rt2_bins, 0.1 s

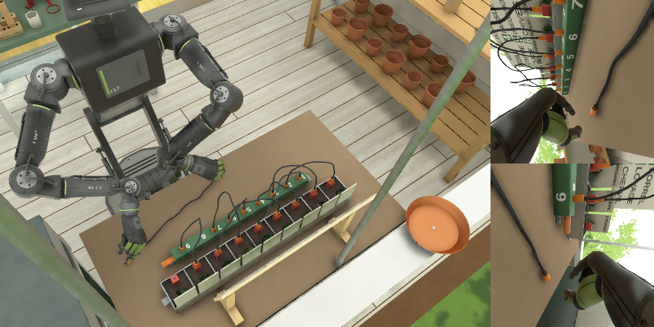R 532 -274 865, 23 -76 -61, 96 28 2, 11, tips 14 28 124, 16 66 126, 7 44 74, -10 40 66, -21 39 59. L 411 160 856, -23 75 -62, -95 -30 -1, 12, tips 15 -27 124, 15 -66 125, 6 -43 74, -10 -40 66, -21 -39 59. Base. Camera 1132 -247 2206, -43 31 -85, 56 83 3

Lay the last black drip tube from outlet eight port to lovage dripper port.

0 128 128 128 128 128 128 224 128 128 128 128 128 128 128 128 128 128 128 128 128 128 128 129 128 127 129 129 128 221 128 128 128 128 128 128 128 128 128 128 128 128 128 128 128 128 128 128
